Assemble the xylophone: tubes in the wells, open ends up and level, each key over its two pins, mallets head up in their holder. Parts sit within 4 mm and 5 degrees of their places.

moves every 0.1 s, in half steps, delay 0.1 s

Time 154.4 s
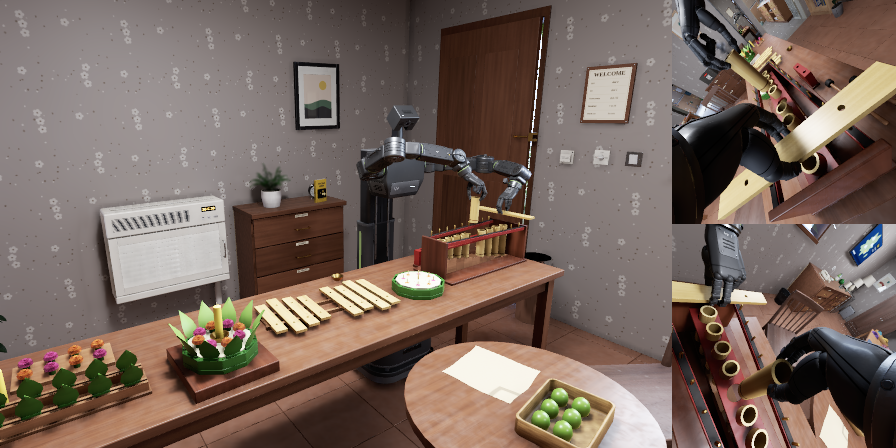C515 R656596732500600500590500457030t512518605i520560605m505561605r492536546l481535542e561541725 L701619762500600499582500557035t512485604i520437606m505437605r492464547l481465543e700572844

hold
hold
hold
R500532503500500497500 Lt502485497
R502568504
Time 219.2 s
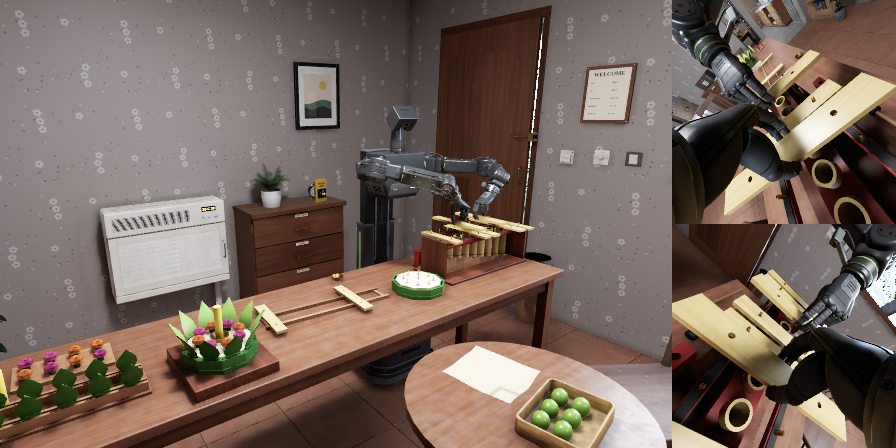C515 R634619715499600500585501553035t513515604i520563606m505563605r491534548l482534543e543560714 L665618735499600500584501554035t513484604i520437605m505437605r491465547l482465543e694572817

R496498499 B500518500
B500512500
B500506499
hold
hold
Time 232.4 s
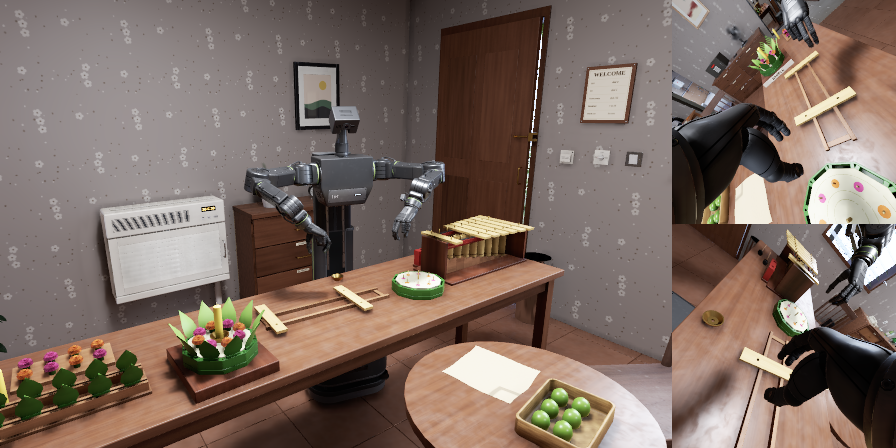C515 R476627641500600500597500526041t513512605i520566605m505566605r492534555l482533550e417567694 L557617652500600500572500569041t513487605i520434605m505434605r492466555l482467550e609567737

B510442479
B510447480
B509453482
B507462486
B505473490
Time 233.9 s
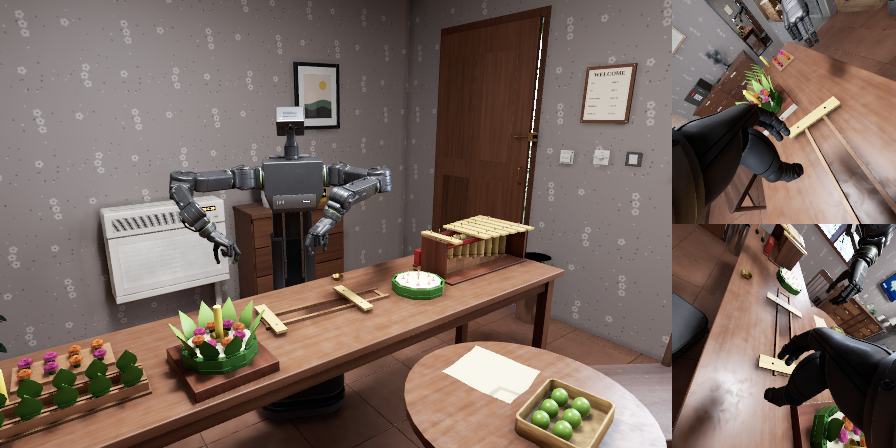C515 R396627615500600500600500509041t513512605i520566605m505566605r492534555l482533550e346567676 L478617611500600500583500556041t513487605i520434605m505434605r492466555l482467550e542568687

B520444476
B518450479
B515459483
B512469487
B507481492
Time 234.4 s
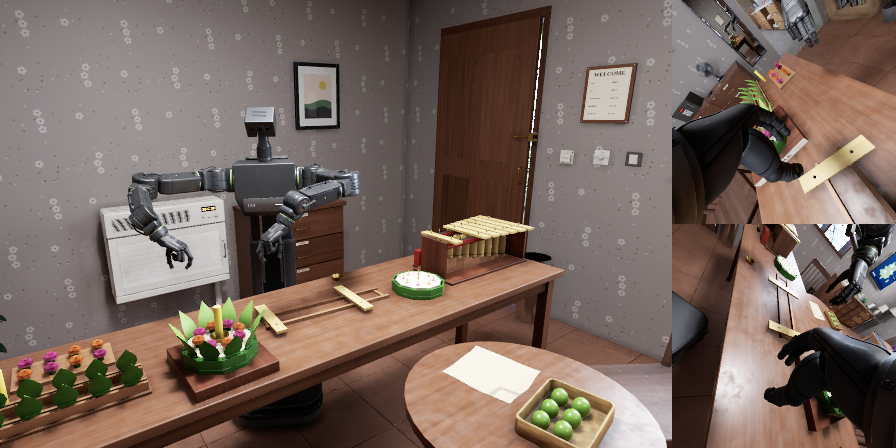C515 R362627606500600500600500502041t513512605i520566605m505566605r492534555l482533550e314567671 L443617596501600500587499550041t513487605i520434605m505434605r492466555l482467550e511567666

B503492497
hold
hold
hold
hold
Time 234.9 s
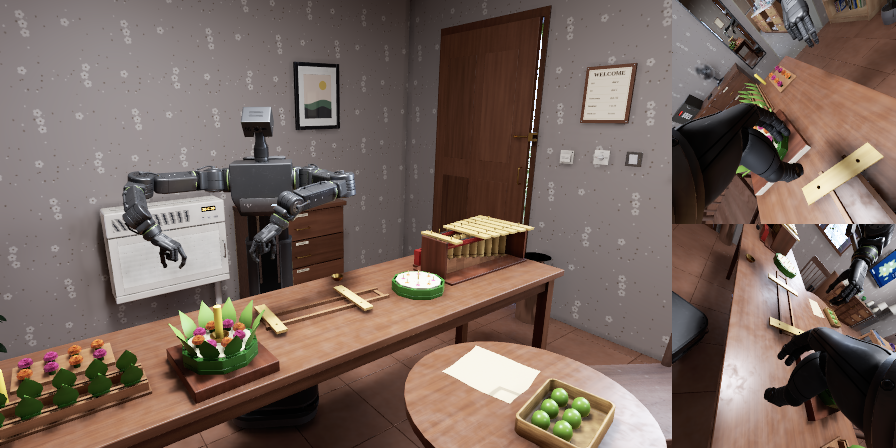C515 R357626605499600500600501501041t513512605i520566605m505566605r492534555l482533550e308567670 L438617594500600500587500549041t513487605i520434605m505434605r492466555l482467550e505567662

hold
hold
hold
L505502503
L505526503
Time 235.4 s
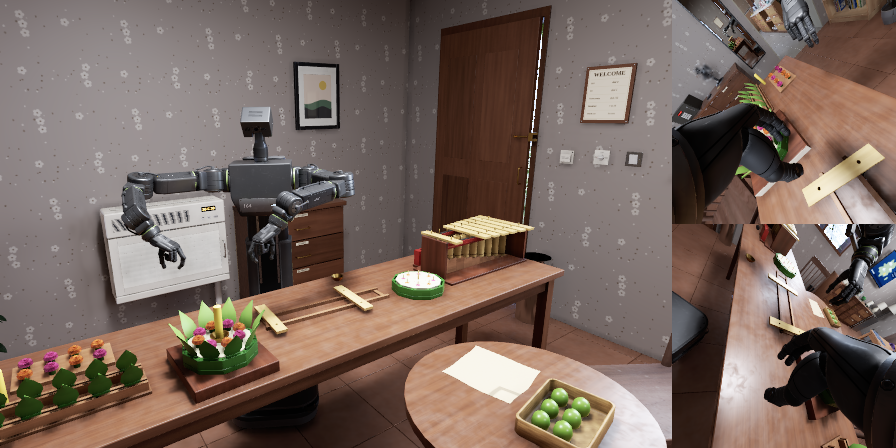C515 R356627605500600500600500501041t513512605i520566605m505566605r492534555l482533550e308567670 L437617594500600500587500549041t513487605i520434605m505434605r492466555l482467550e505567662

L505554503
L506588502
L508612503
L509626504500498500500e487566498
L511630505e486564502
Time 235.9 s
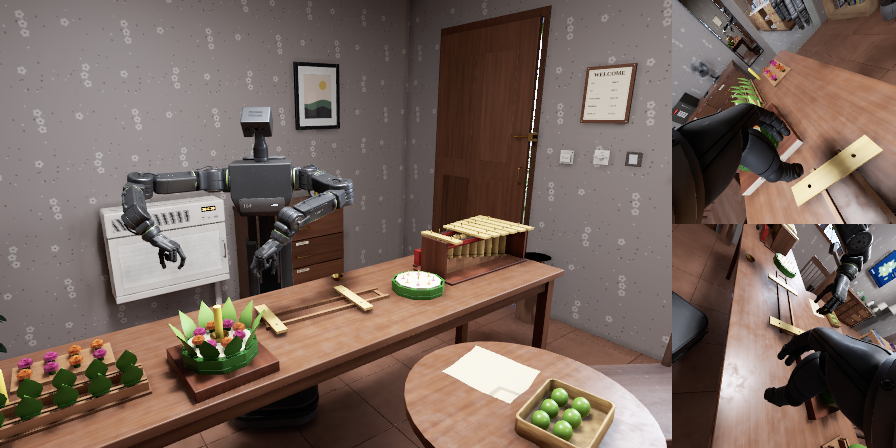C515 R356627605500600500600500501041t513512605i520566605m505566605r492534555l482533550e308567670 L438633594500600500587500549041t513487605i520434605m505434605r492466555l482467550e504575662

L511630505499498502500e478570499
L509626504
L508608503
L505582503
L503548502
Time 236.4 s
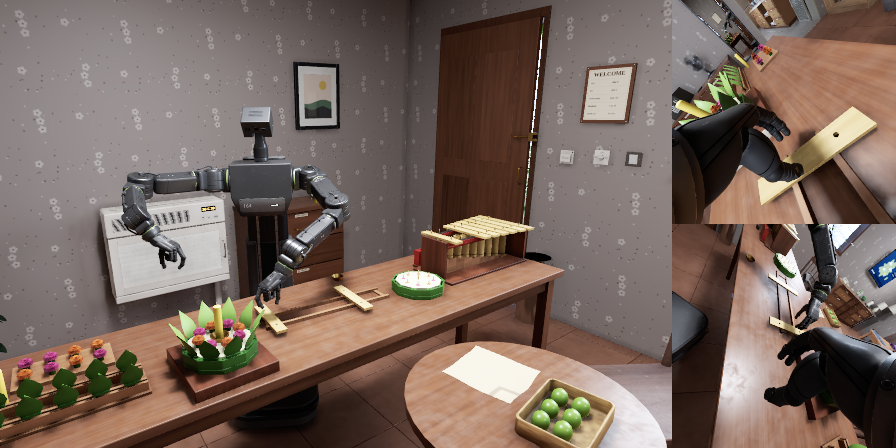C515 R356627605500600500600500501041t513512605i520566605m505566605r492534555l482533550e308567670 L440658594500600500587500550041t513487605i520434605m505434605r492466555l482467550e500590663

hold
hold
hold
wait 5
R500520503 L502510501
R500542503 L502522501
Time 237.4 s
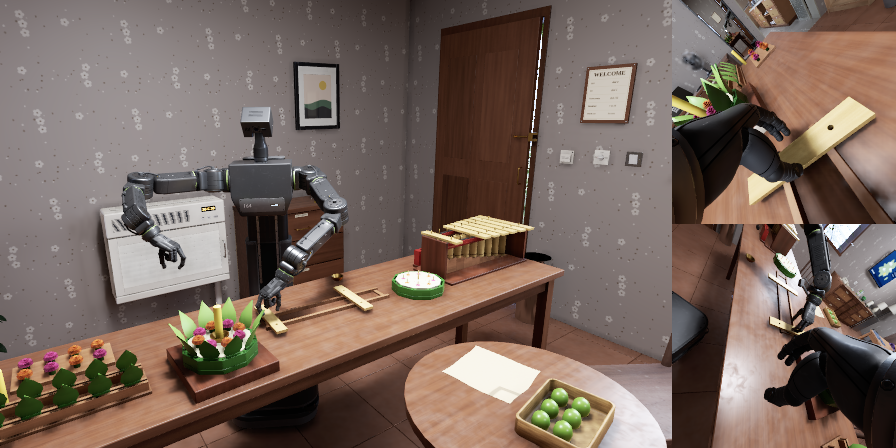C515 R356627605500600500600500501041t513512605i520566605m505566605r492534555l482533550e308567670 L440665594500600500587500550041t513487605i520434605m505434605r492466555l482467550e498594663

R500566503 L500530503
R502574501 L500528503t500497500i500503500m500502500
R503580502 L500520503t500495500i500505500m500505500
R502580504e518534481 Li500504500
R502580504 Li500501500m500501500
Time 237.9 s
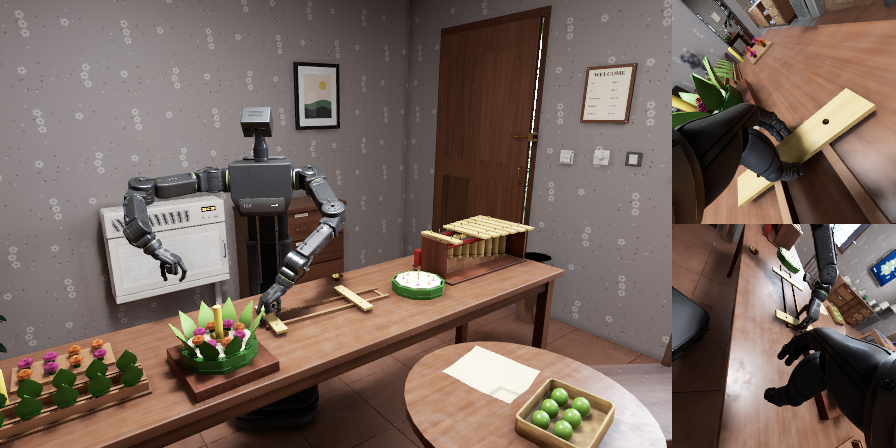C515 R356640605500600500600500501041t513512605i520566605m505566605r492534555l482533550e310573668 L440670594500600500587500550038t513486605i520436605m505435605r492466555l482467550e496598663

R500578503 Lt500490498i499503499m500502499r500500499l501500499
R503570502 Lt501484497i499506499m500504499r500500497l501500498
R500560503 L500496503i499507499m500506499
R500538503 L502480504t501485497i499509499m499508499l501500498
L507460505m499508498r500500498l500500498e515472496
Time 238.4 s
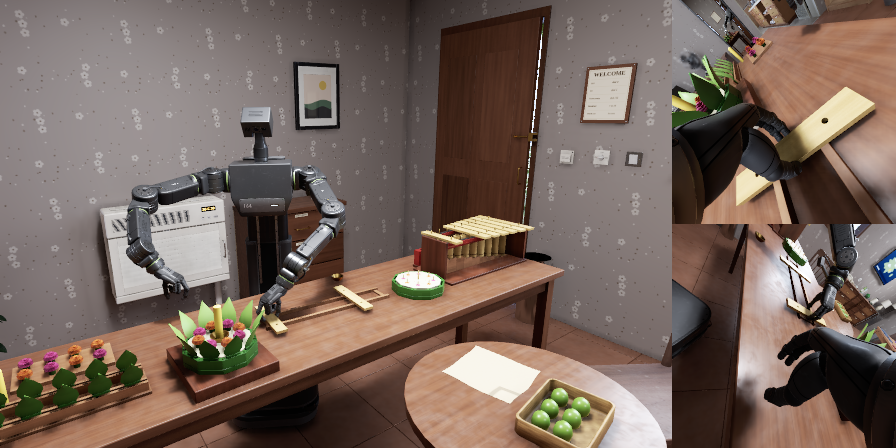C515 R356657605500600500600500501041t513512605i520566605m505566605r492534555l482533550e313581665 L440670594500600500587500550036t513484604i520436605m506436605r492466553l482467548e496598663

L530438514500506500500r500500498
L553426525500514500500m500507498r500500498l500500498
R502496504500500500500 L572418534500520500500
R503496502 L582414536500522500500r500500498l500499498
L586414538500522500500
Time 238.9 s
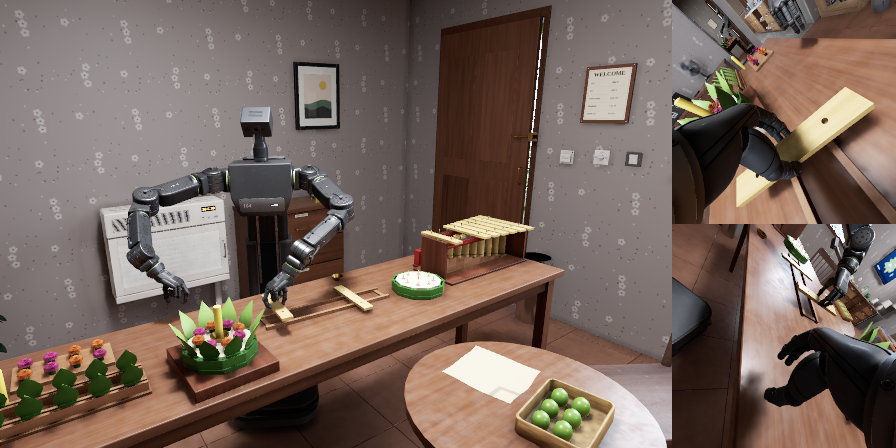C515 R356659605500600500600500501041t513512605i520566605m505566605r492534555l482533550e314582665 L447658597500600499590500544035t513484604i519437605m505436605r492466551l482467545e506590666

L587412537500524500500e565460536
L586412538502524501500r500499498l500499499e558462536
L586412538503524500500e552458537
L587414540503522500500
L587414540501522498500
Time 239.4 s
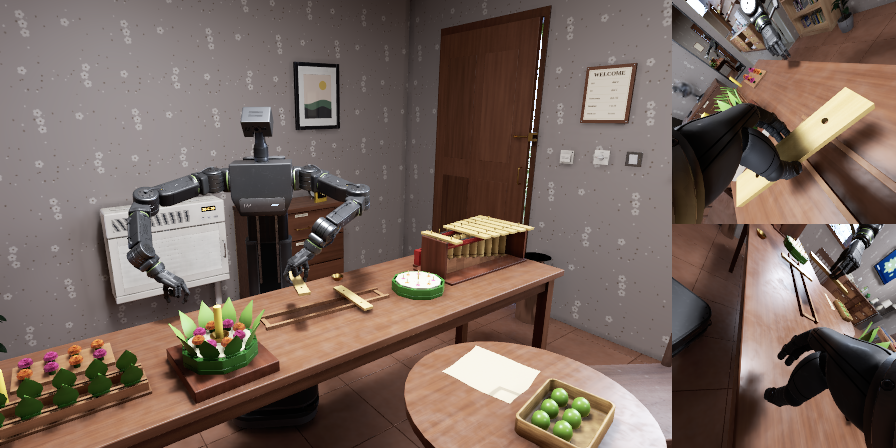C515 R356659605500600500600500501041t513512605i520566605m505566605r492534555l482533550e314582665 L464641604500600499595500530035t513484604i519437605m505437605r492466548l482466544e521582675

L586414538500524500500
L582416536502524501500r499499499l500499499
L569430531502520501500
L553444525503514500500
L531468515
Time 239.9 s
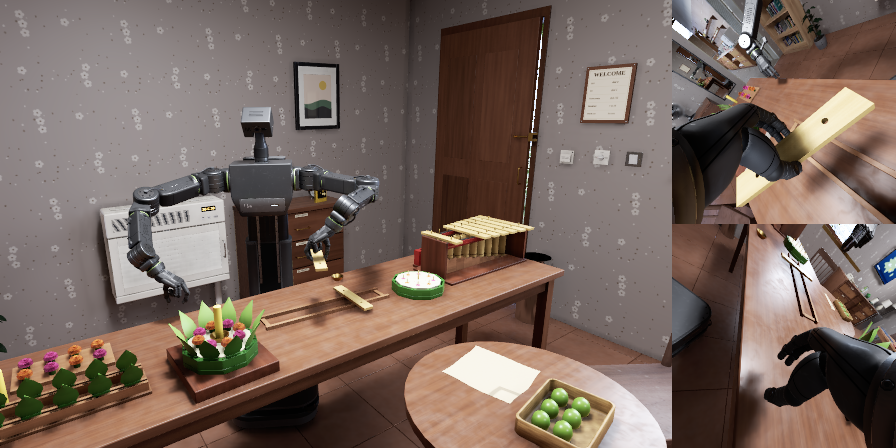C515 R356659605500600500600500501041t513512605i520566605m505566605r492534555l482533550e314582665 L484622613500600499599500512035t513484604i519437605m505437605r491465547l482465543e530575684

L514484508501504498500
L505494503500502500500
L500498503
hold
hold
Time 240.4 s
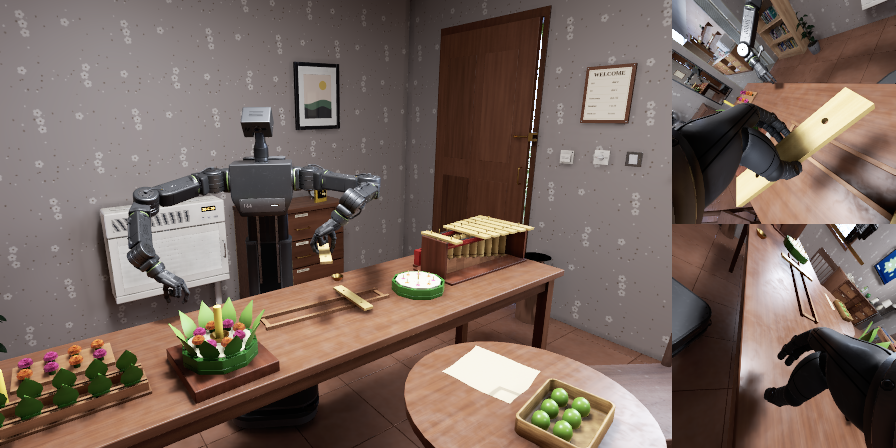C515 R356659605500600500600500501041t513512605i520566605m505566605r492534555l482533550e314582665 L488618615500600500600500508035t513484604i519437605m505437605r491465547l481464542e531574685

hold
hold
R502500501 L498500503
hold
hold
R500498503
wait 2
R500498503 B499503503
B496513510
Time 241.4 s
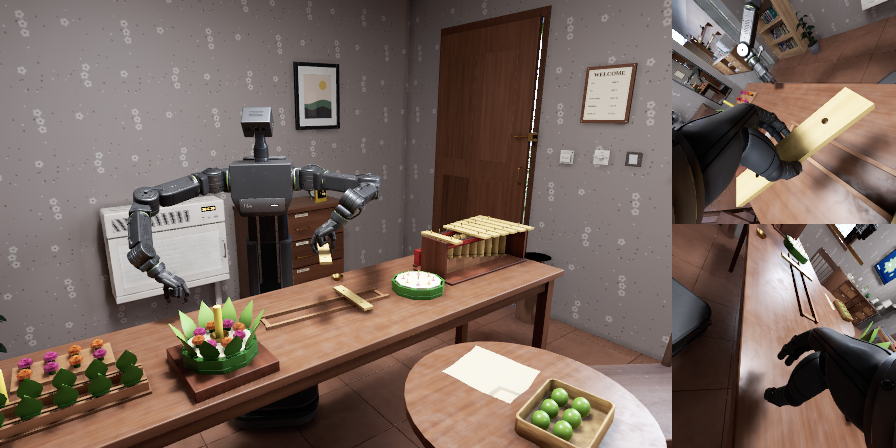C515 R357659605500600500600500501041t513512605i520566605m505566605r492534555l482533550e314583665 L487618615500600500600500508035t513484604i519437605m505437605r491465547l481464542e531574685

B492527521
B488541532
B484551541
B482556545
B482557546
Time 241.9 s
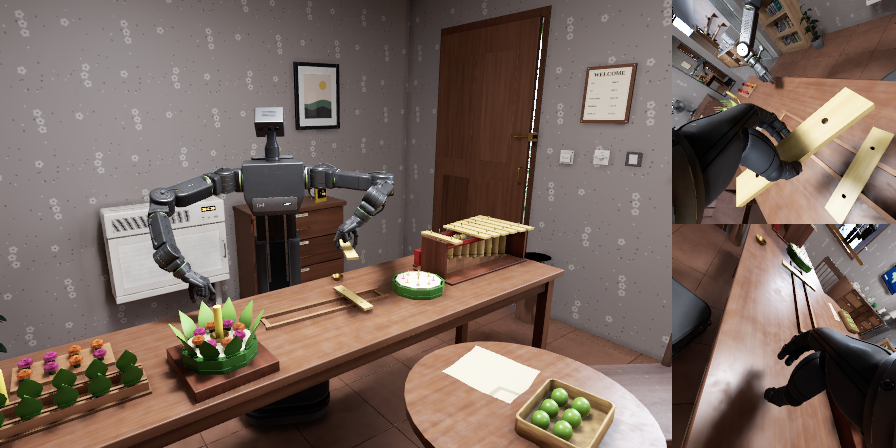C515 R384659606500600500600500510041t513512605i520566605m505566605r492534555l482533550e336582663 L514618628500600500599500517035t513484604i519437605m505437605r491465547l481464542e552574702

B483555543
B485548538
B488537530
B492524521
B497512510
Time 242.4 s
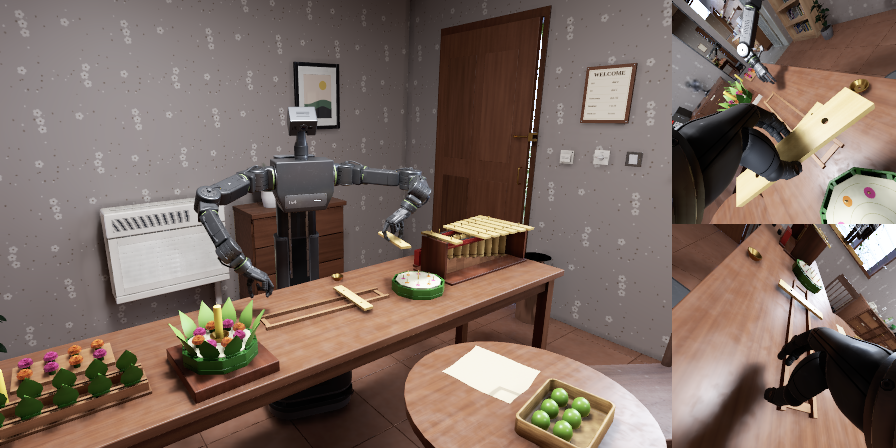C515 R431659615499600500597501524041t513512605i520566605m505566605r492534555l482533550e374583663 L556618656500600500595501531035t513484604i519437605m505437605r491465547l481464542e581574734

B499509507
B500519514
B499534526
B498547536
B497555542
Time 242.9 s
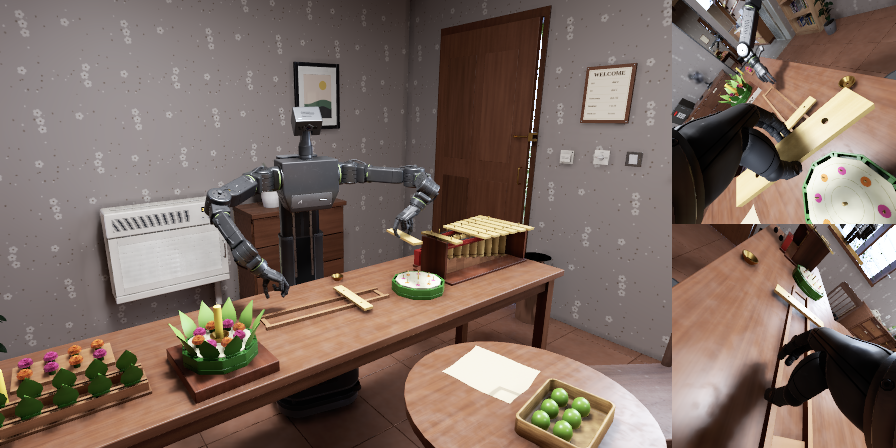C515 R446660617501600501596499529041t513512605i520566605m505566605r492534555l482533550e390583663 L568618664501600500593499537035t513484604i519437605m505436605r491465547l481464542e592574745

B497559545
B497558545
B497553541
B497545535
B498533526
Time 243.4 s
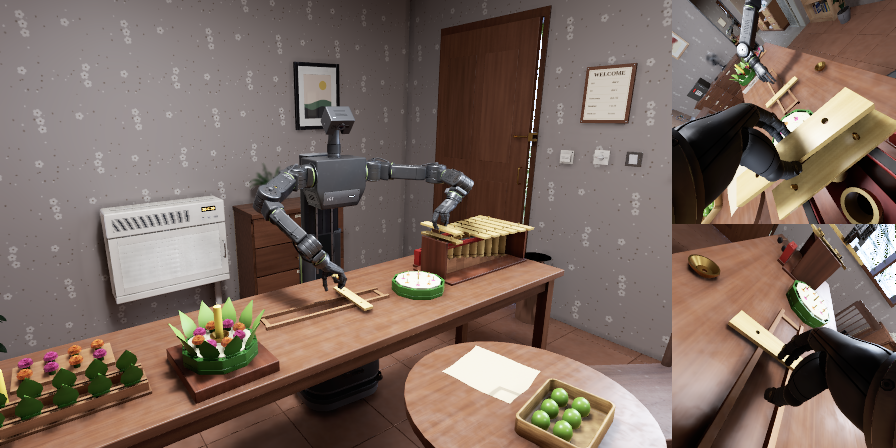C515 R499659631499600500590501544041t513512605i520566605m505566605r492534555l482533550e433582666 L612618697500600500586500551035t513484604i519437605m505437605r491465547l481464542e621574779

Lt500485497i500508498r500499500 B499519515
hold
hold
hold
hold
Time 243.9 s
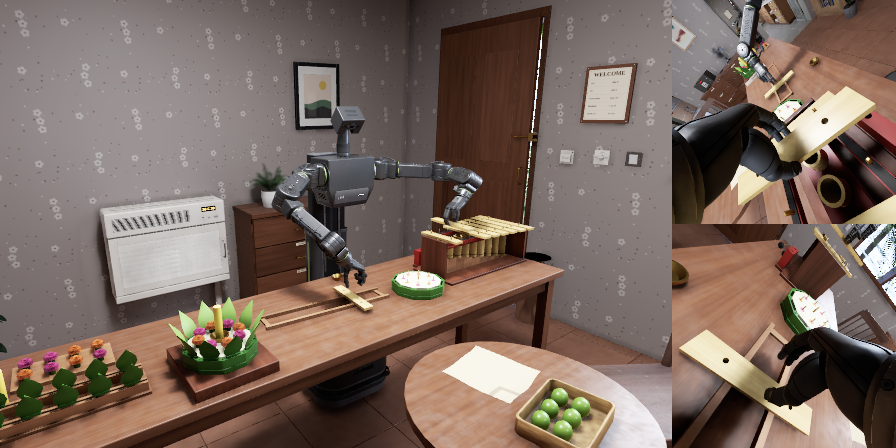C515 R514659637500600500587500549041t513512605i520566605m505566605r492534555l482533550e447583669 L624618708500600500583500555035t512484604i520437605m505436605r491464547l481464542e628574791

hold
hold
hold
hold
hold
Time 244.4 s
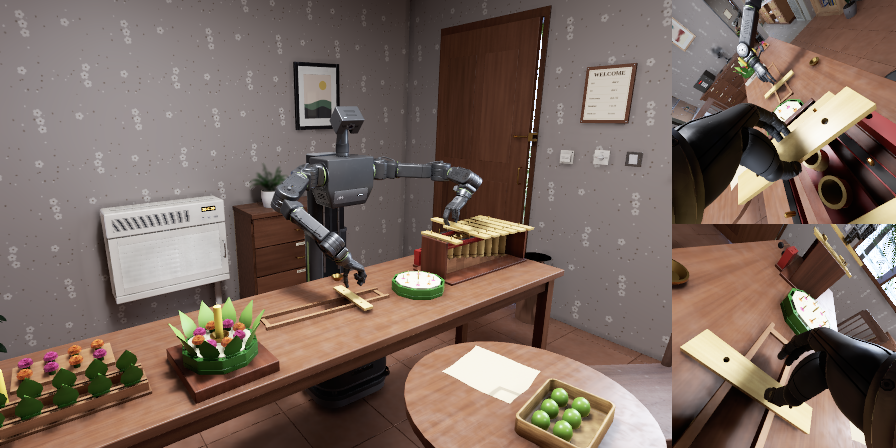C515 R514659637500600500587500549041t513512605i520566605m505566605r492534555l482533550e447582669 L624618708500600500583500555035t512484604i520437605m505436605r491464547l481464542e628574791

hold
hold
R494520501e514508500 L497518505e500500497
R491538499500498500500 L491536506502500501500
R491536499 L491534506
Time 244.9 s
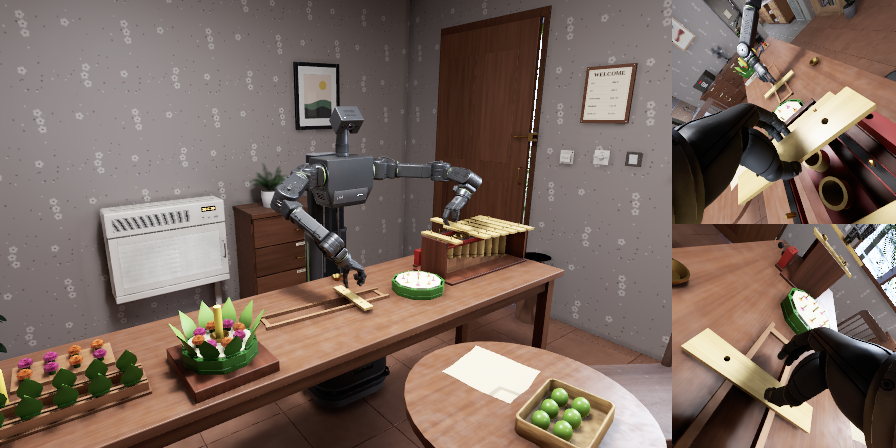C515 R514660636500600500587500549041t513512605i520566605m505566605r492534555l482533550e447583669 L623619708500600500583500555035t512484604i520437605m505436605r491464547l481464542e628574791

hold
L498504503t502485497i499508499
hold
hold
L497500500496496499500
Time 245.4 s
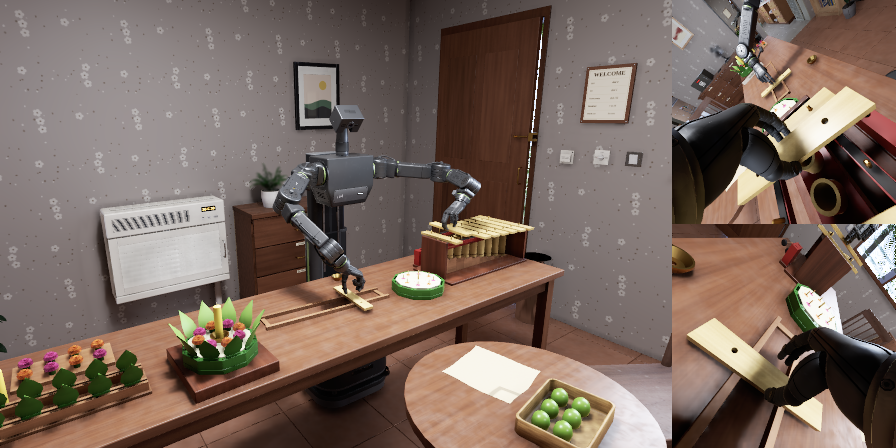C515 R513665636500600500587500550041t513512605i520566605m505566605r492534555l482533550e449585669 L623624709499600501583500555035t512484604i520437605m505436605r491464547l481464542e628575791

L497502500494494498500
L497504500494494498500
L498504503
L498506503
L499510502
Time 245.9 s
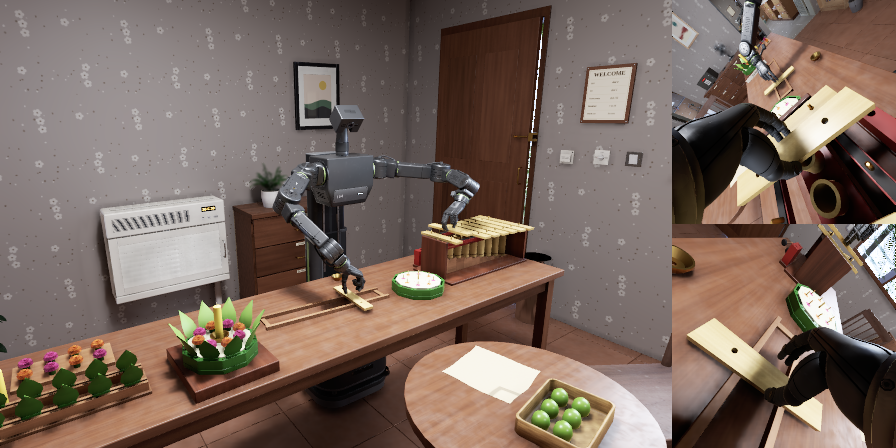C515 R513665636500600500587500550041t513512605i520566605m505566605r492534555l482533550e449585669 L622624709500600498582501558035t513484605i520437605m505436605r491464547l481464542e628575793

L499514502
L499514502
L499510502
hold
hold
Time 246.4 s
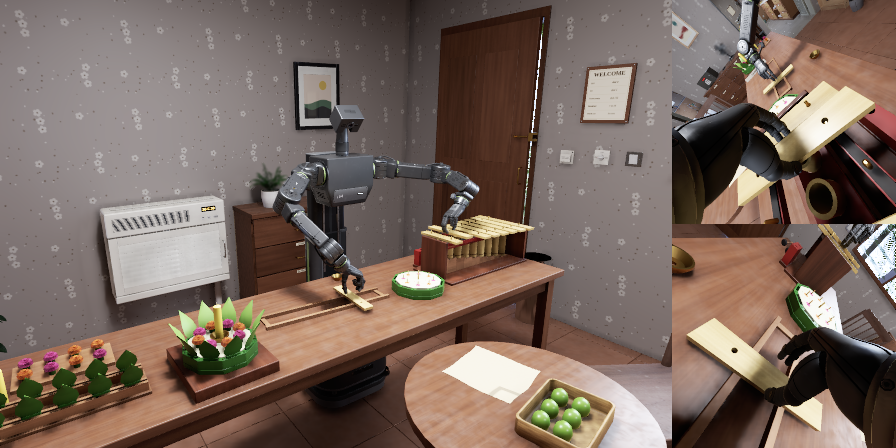C515 R513665636500600500587500550041t513512605i520566605m505566605r492534555l482533550e449585669 L622627709500600498582501558035t513484605i520437605m505436605r491464547l481464542e628577793

hold
R499512502498500499500
R499524502 L498500503
R500532503 L498512503
R500530503 L499522502
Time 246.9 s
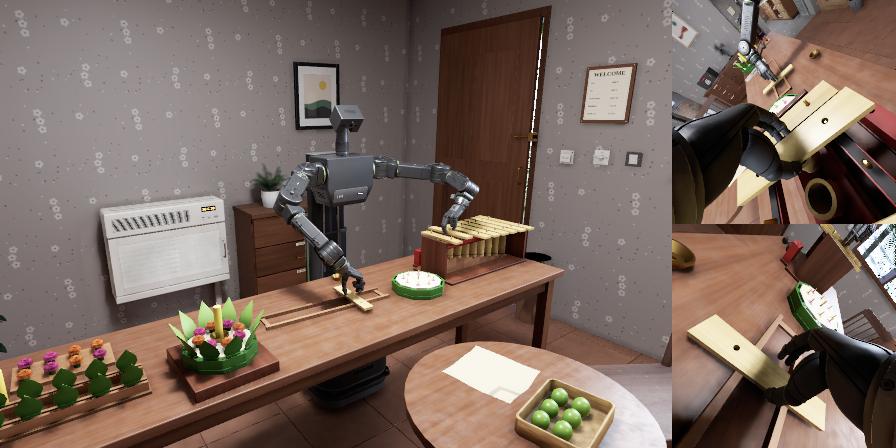C515 R513667636500600500587500550041t513512605i520566605m505566605r492534555l482533550e450586669 L622628709500600498582501558035t513484605i520437605m505436605r491464547l481464542e628577793

R498520503 L499520502
R499510502
hold
Rt500503500i500497500m500497500 Lt501488498i499506499m500505498
Rt500505500i500495500m500495500 Lt500496500i500502500m500502500
Rt500505500 Lt500501500i500499500m500499500
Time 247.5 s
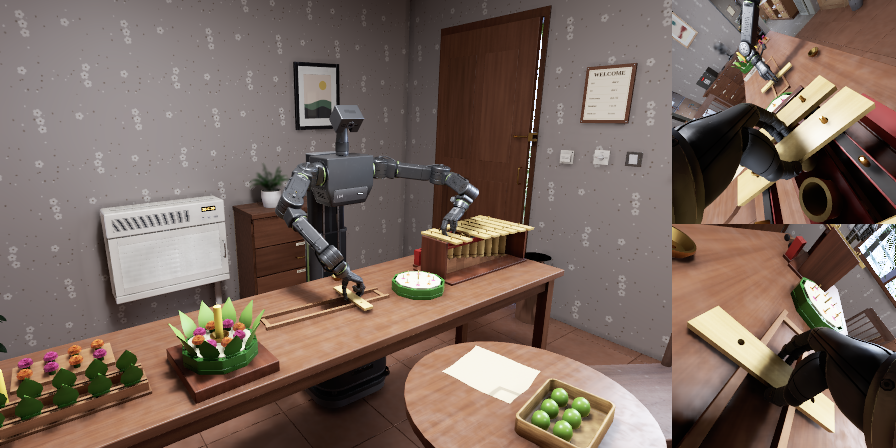C515 R513671636500600500587500550041t513512605i520565605m505566605r492534555l482533550e452589670 L622631709500600498582501558035t513484605i520437605m505436605r491464547l481464542e628578793

Rt500505499i499499500m500499499 Lt500501500i500499500m500499500
Rt500511498i499497499m500497498r500500498l500500498 Lt500502500i500498500m500498500
Rt501516497i499494499m500494498 Li500498500m500498500
R499494502t501514497r500500497l501500498 L499496502m500498500
R502476504t501515497i499492499m500492498l501501498 L499480502500498500500m500498500
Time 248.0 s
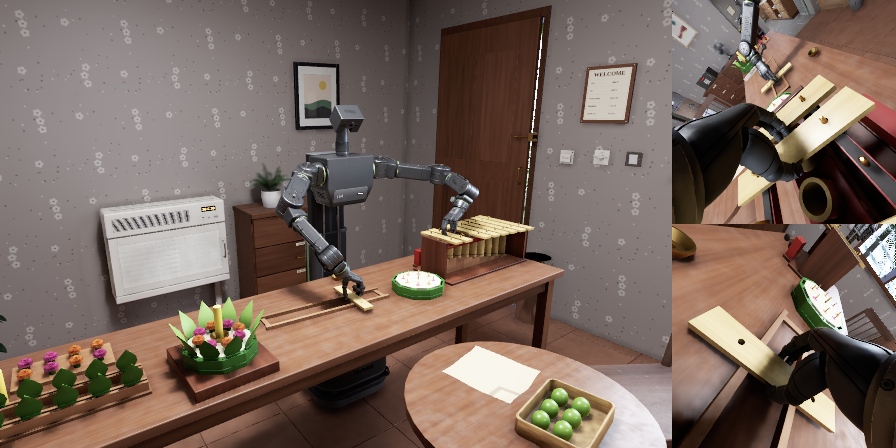C515 R513671636500600500587500550036t513515604i520564605m505564605r492534554l482533548e452589670 L622631709500600498582501558040t512487605i520434605m505435605r491464547l481464542e628578793

R509454504500502500500r500500498 L499464502500492500500t500496500i500503500m500502500r500502509l501503508
R537436509500508500500r500500498l500500498 L496460502500480500500t500494500i500505500m500505500
R570424515500514500500r500500498l500500498e515456489 L495468504502470501500i500505500
R595418521500518500500e532450486 L495478504500460503500i500504500m500505500l500500502
R606416523501520498500r500500498l500500498e538452488 L496484502500456503500t500495499m500502500r501500500
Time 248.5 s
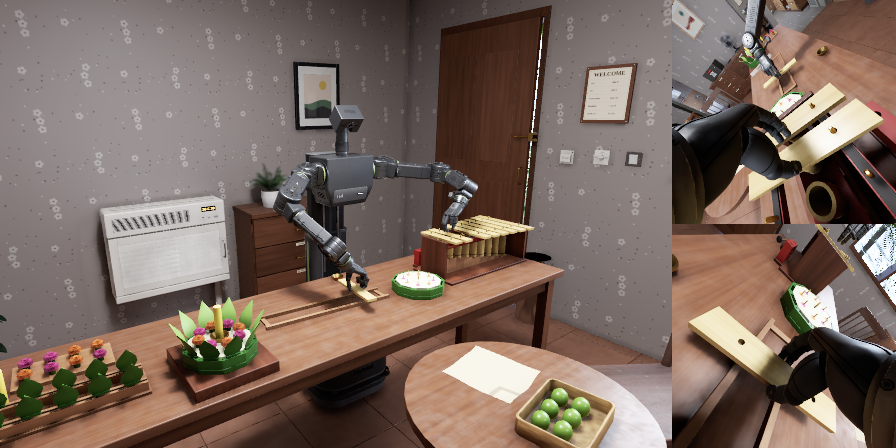C515 R516663637500600499588500547035t513516604i520564605m505564605r492534551l482534546e451584668 L622626709501600498577501563034t512484605i520437605m505437605r491466555l482467549e629576796

R608416525501522498500e545454488 L496486502500456503500t500499500e502484526
R608416525501522498500e553450491 L495486504500456503500i500501500m500501500
R605414525498522499500r500501498l500501499 L495486504500456503500t500501500
R605416525498522499500 L493486503500456503500r499500500
R606416523500522500500 L493486503500456503500
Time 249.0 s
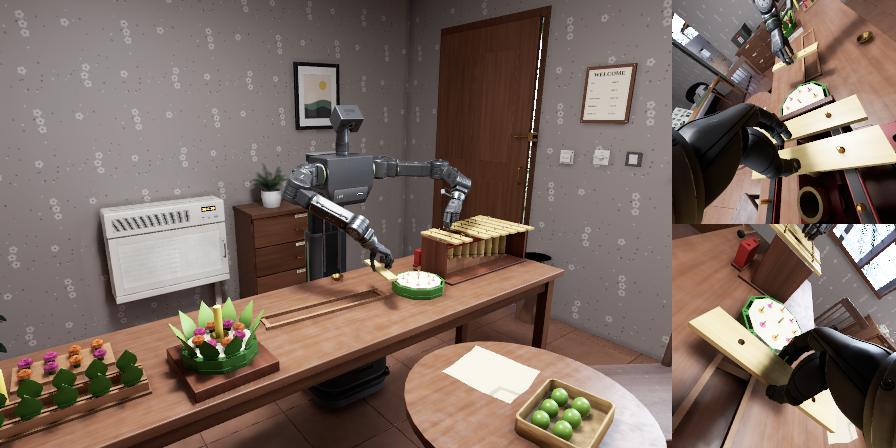C515 R542644642500600500595500531035t513516604i520564605m505564605r492534549l482534544e461572666 L621622709499600499550501587028t512481605i520440605m505440605r492466555l482467550e629573802

R606416523501522498500e581450503 L493488503503456502500
R606416523501522498500e584446510 L495488504503456502500
R601418523498520499500r499501499e584446516 L494486501500456503500
R588430521498518499500 L493486503500454503500
R566444517498514499500 L493486503500456503500
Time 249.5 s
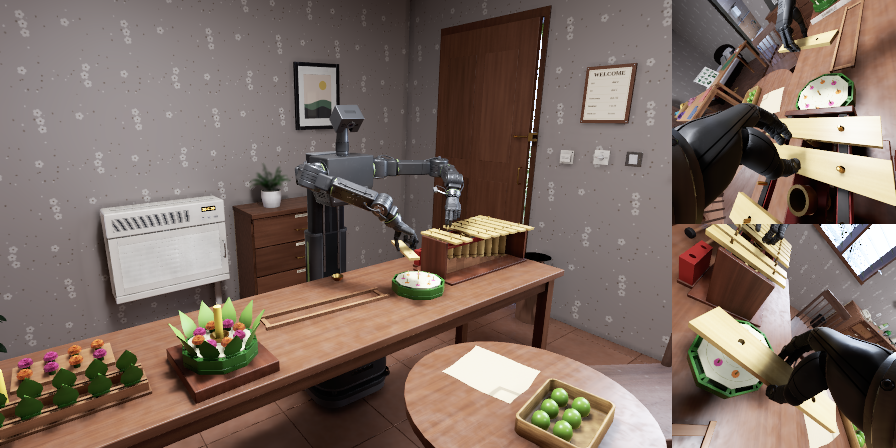C515 R566625647500600500599500515035t513516604i520564605m505564605r492535547l482535543e477560668 L620620709497600500518500598028t512481604i520441605m505441605r491466555l482467550e629570806

R538466512 L493488503502462501500
L493490500502472501500
R502496501 L496494499500484500500
L496496499500492500500
R497498500
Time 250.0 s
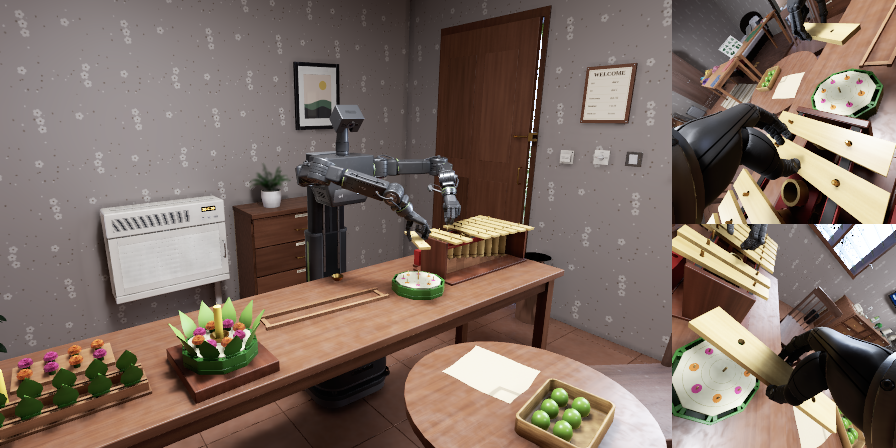C515 R575618649500600499600500509035t513516604i520564605m505564605r491536547l482535543e484556670 L620618709496600500492500600028t512481604i520441605m505441605r491466555l482467550e629569807

hold
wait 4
R494500501 L494498501
hold
hold
hold
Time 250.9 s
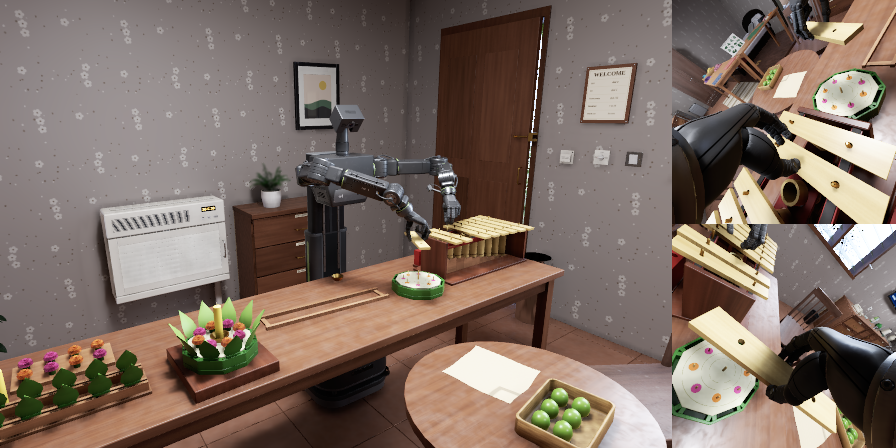C515 R575618649500600499600500509035t513516604i520564605m505564605r491536547l482535543e484556670 L620617709496600500491500600028t512481604i520441605m505441605r491466555l482467550e629569807

hold
B500501503
B499502514
L499500502 B497504529
B495506544
B493509555
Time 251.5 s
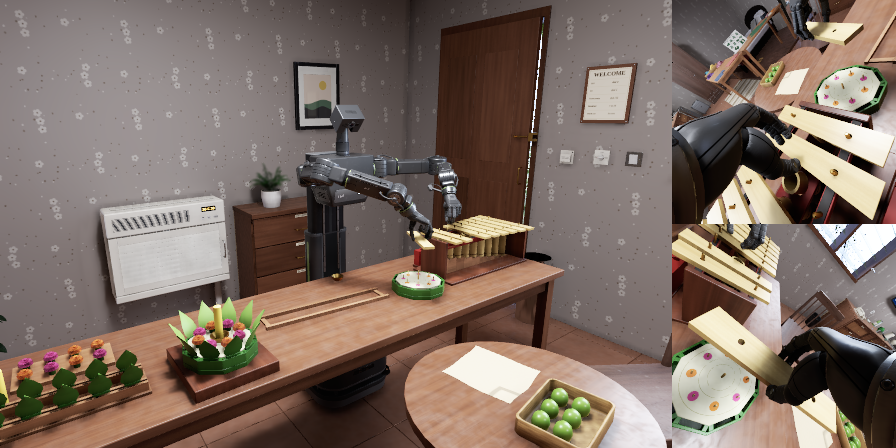C515 R580619653500600500599500513035t513516604i520564605m505564605r491536547l482535543e489556670 L623617714496600500487500599028t512481604i520441605m505441605r491466555l482467550e628569813

B492510565
B492511571
B492510574
B492510573
B492510569
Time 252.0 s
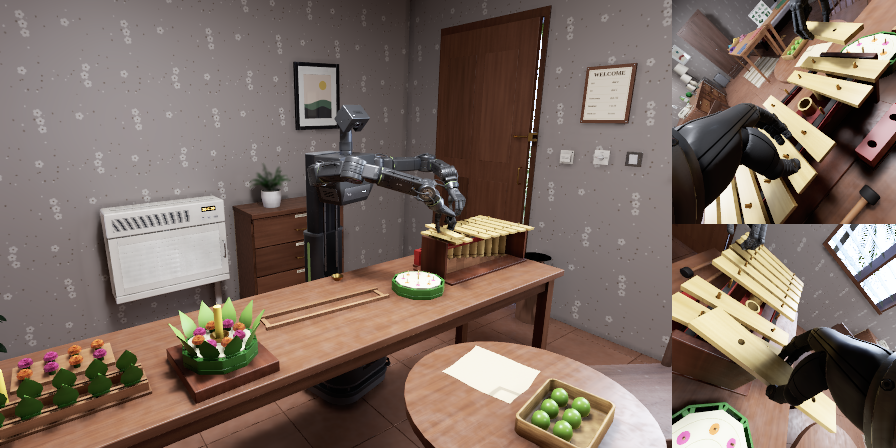C515 R612618683500600499593500536035t513516604i520564605m505564605r491536547l482535543e518556677 L638618753496600498464500593028t512481604i520441605m505441605r491466555l482467550e620569849

B493509561
B494508551
B496506538
Rt500514498i500492499m500492499r500501500 B498504523
hold
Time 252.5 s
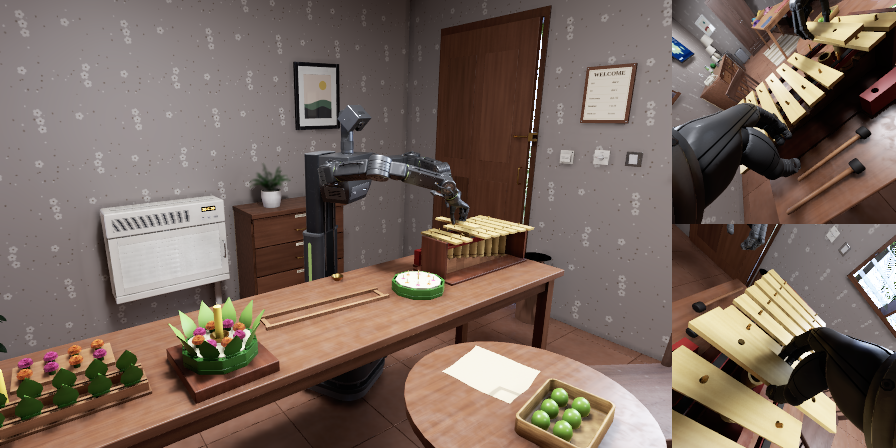C515 R632618714500600499584500555035t513516604i520564605m505564605r491536547l482535543e542556689 L644618788497600498445500584028t512481604i520441605m505441605r491466555l482467550e606569879

hold
hold
hold
hold
hold
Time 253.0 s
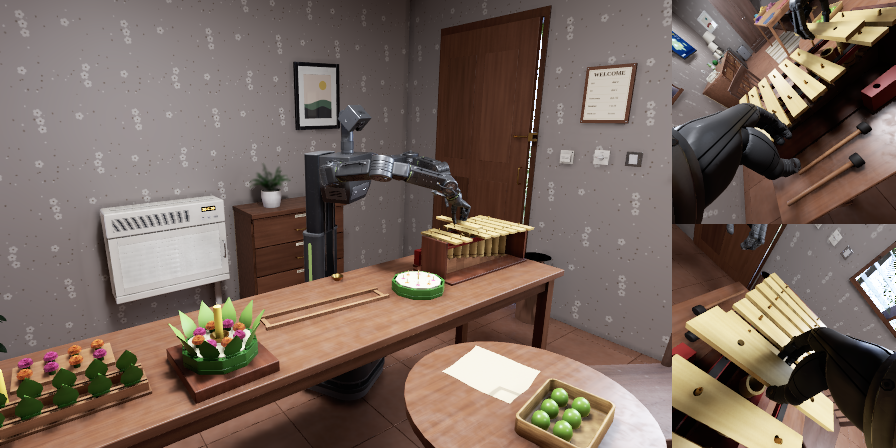C515 R633619716500600500583500556035t512515605i520563605m505563606r491536547l482535543e544556690 L644618790497600498444500583028t512481604i520441605m505441605r491466555l482467550e605569881

Rt501514497i500494499m499494498 L497498500
Rt501513497
hold
Rt501514497
Rt501515497i499493499m500493498
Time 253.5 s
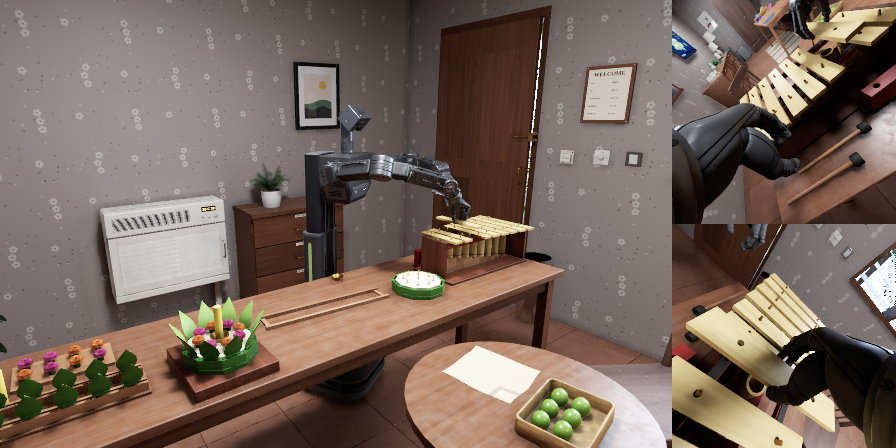C515 R634619716500600500583500556035t512515604i521563605m504563605r491536547l482535543e544556690 L644618790497600498444500583028t512481604i520441605m505441605r491466555l482467550e605569881

hold
R497504500t502515497
R498524499502500501500
R498538499503500502500
R497532498
R496516499
